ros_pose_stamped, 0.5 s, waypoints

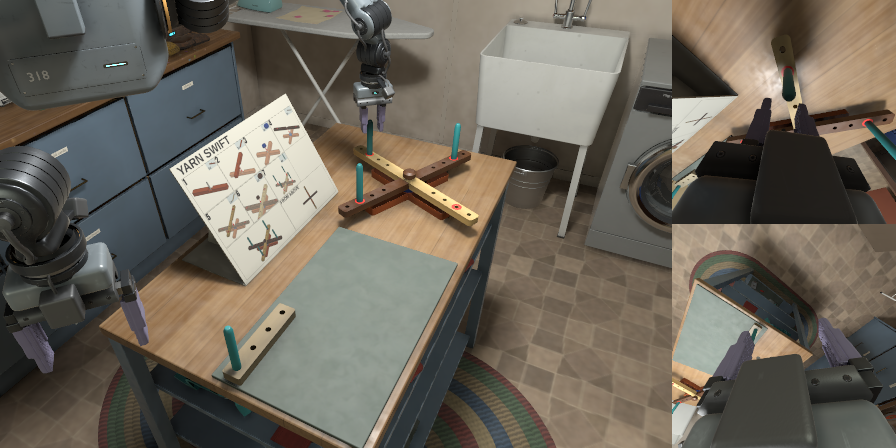R 660 -10 332, 0 0 -100, 0 -100 0, 94. L -39 650 156, 0 0 -100, 15 99 0, 36. Base. Camera 1119 132 789, -75 26 -61, 35 94 -3
right_pose: {position: {x: 0.6596, y: -0.0102, z: 0.3320}, orientation: {x: -1.000, y: 0.000, z: 0.000, w: 0.000}}
right_gripper: {position: 0.0940}
left_pose: {position: {x: -0.0387, y: 0.6498, z: 0.1556}, orientation: {x: -0.077, y: -0.997, z: 0.002, w: 0.002}}
left_gripper: {position: 0.0356}
base: {forward: 0.0000, left: 0.0000, turn_left: 0.000}

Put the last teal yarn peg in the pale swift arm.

right_pose: {position: {x: 0.6596, y: -0.0101, z: 0.3321}, orientation: {x: -1.000, y: 0.000, z: 0.000, w: 0.000}}
left_pose: {position: {x: 0.0908, y: 0.5107, z: 0.1527}, orientation: {x: -0.077, y: -0.997, z: 0.003, w: 0.002}}
base: {forward: -0.0002, left: 0.0000, turn_left: 0.000}
